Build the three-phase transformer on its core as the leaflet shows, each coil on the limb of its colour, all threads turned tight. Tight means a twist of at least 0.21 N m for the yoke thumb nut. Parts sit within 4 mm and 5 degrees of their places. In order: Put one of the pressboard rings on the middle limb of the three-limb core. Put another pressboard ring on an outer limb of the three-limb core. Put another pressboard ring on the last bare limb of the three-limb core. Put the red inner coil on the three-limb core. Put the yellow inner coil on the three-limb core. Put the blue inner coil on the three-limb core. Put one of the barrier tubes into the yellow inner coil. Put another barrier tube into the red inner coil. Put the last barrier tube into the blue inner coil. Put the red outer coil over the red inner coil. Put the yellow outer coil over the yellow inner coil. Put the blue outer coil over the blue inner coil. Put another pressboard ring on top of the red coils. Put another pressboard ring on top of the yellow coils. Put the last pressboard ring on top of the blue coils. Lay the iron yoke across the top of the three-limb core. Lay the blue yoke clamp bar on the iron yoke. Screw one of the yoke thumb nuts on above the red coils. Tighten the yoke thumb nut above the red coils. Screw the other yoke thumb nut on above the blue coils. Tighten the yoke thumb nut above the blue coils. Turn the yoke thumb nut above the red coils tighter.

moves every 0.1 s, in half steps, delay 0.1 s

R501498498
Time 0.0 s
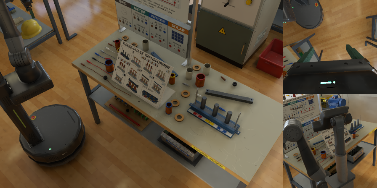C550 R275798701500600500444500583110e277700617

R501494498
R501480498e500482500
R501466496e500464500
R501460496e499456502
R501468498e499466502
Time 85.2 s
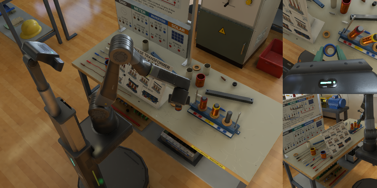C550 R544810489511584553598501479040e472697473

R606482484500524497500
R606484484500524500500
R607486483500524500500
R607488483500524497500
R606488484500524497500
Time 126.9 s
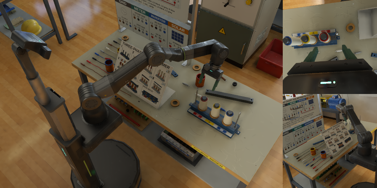C550 R579815520474593475432500573082e504747522

R464502540503540500500
R471506536503538500500
R474506533500538500500
R475508532500538500500
R478510532501538501500
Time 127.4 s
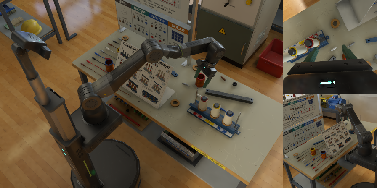C550 R572817530467593486462500593082e501743524

R482508528500538503500
R487508524500538503500
R490508524500538503500
R492508521501538504500
R495508521501540504500
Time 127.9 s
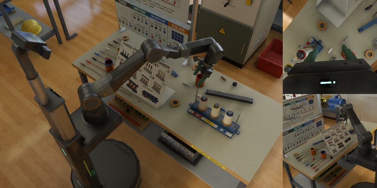C550 R569819537461592499498500600082e502745524

R500508520501540504500
R501508521501538504500
R502508520501538504500
R505508520503538506500
R507508521503538506500
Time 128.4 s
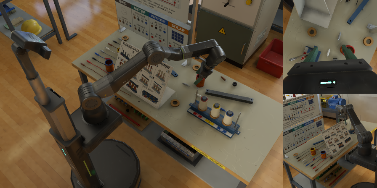C550 R571822542459590515534500594082e504747522

R509510521503538506500
R509508521504538504500
R511508520504538504500
R512508521504538504500
R514510523504538504500
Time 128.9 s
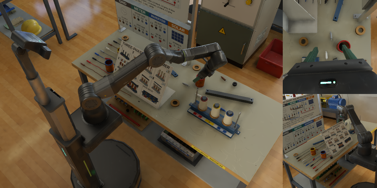C550 R574825548463587531565500576082e506749520

R514510523504538504500
R514510523504538502500
R516510523504538502500
R518508522506538503500
R518508522506536503500
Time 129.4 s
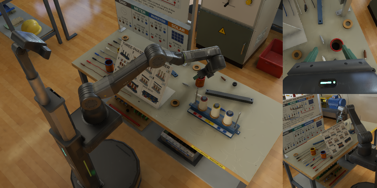C550 R579829555474585546587500549082e506748518

R514506517504530502500
R508504511503522500500
R504500507501514499500
hold
R499498501
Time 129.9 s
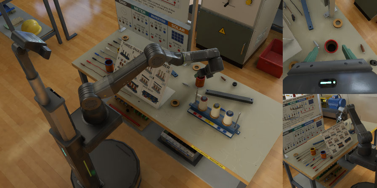C550 R582830558482584552595500532082e505747518

hold
hold
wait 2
R493498501
hold
hold
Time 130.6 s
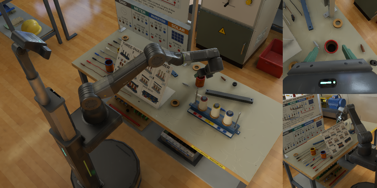C550 R582830558482584552595500532082e505746518

R497498500
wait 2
R497508508
R497520520
R497528523
R498532518
R497534508
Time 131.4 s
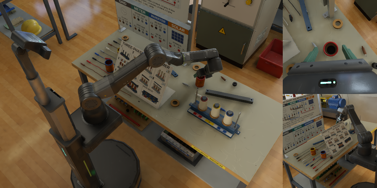C550 R582835562482584552595500532082e506750520

R497534503
R497528500
R497524500
R497514500
hold
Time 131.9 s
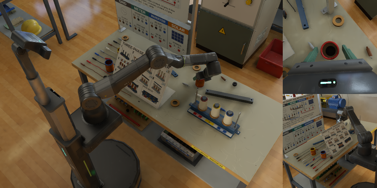C550 R582843562482584552595500532082e507754521

hold
R497498500501500499464
hold
hold
hold
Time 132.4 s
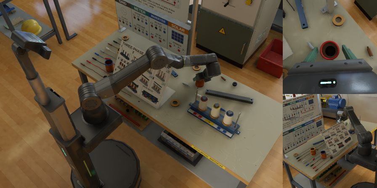C550 R582844563483583552595499532069e507754521

hold
hold
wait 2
R497474500499500501500
R497448500
R497418497
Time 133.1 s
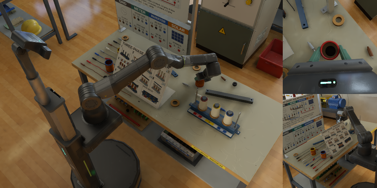C550 R582841563482584552595501532059e506751521

R496402490
R498396477
R496400465500498500500
R493410449500494500500
R491418436500494500500
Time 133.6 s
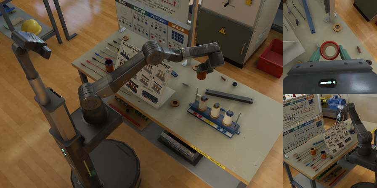C550 R581816557482584551594500533059e501740516

R492426425500494500500
R492432419500492500500
R492442414500492500500
R491446409500492500500
R489454408500492500500
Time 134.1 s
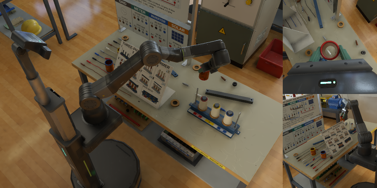C550 R580799535478584550592500539059e499733505

R489460405500492500500
R489478402500490500500
R491502404500490500500
R493536426
R494560453500496500500
